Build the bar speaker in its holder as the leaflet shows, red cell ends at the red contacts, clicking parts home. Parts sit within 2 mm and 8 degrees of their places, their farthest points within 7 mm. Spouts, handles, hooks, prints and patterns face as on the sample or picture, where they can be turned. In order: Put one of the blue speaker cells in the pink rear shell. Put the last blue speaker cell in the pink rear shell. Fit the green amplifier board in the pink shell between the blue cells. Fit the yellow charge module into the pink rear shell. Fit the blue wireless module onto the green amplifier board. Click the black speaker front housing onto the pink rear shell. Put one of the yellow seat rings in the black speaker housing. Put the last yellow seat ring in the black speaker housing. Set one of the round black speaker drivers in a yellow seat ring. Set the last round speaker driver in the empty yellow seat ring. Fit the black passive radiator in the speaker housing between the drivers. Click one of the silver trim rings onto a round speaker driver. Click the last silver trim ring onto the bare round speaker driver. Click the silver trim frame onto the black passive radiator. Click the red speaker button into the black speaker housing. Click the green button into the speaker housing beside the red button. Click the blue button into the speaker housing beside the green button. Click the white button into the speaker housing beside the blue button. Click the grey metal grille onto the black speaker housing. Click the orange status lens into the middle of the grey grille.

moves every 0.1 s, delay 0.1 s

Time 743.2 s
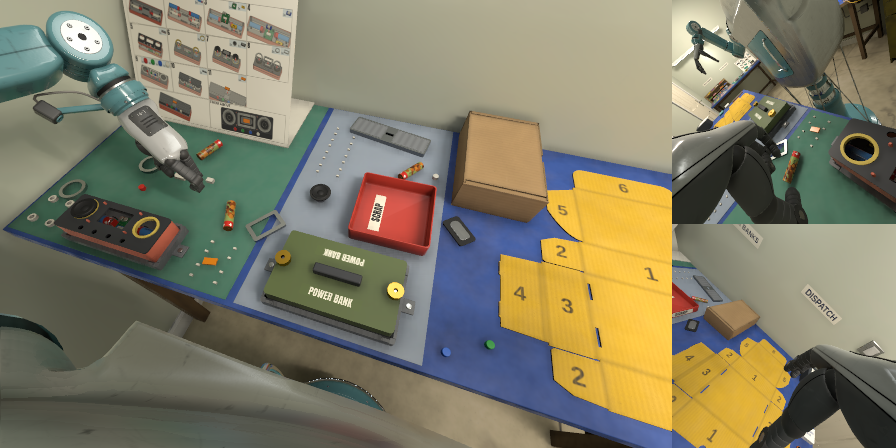C557 R625540250500600500530500595096t515488623i521606624m504606625e627550186 L433597332499600497415501553031t516485607i516421607m506457574e380537290 E518557

L556500509
L556500509e530498529
L556499508
L555499508501500500500
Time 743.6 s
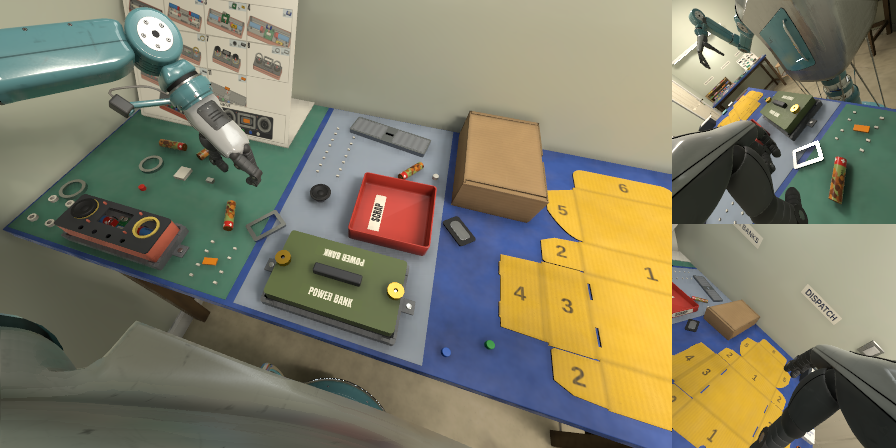C557 R625540250500600500530500595096t515488623i521606624m504606625e627550186 L457597336499600496415501553031t516485607i516421607m506457574e391538303 E518557

L554500508
L550503508500500500500e538500522
L545507507
L535512505
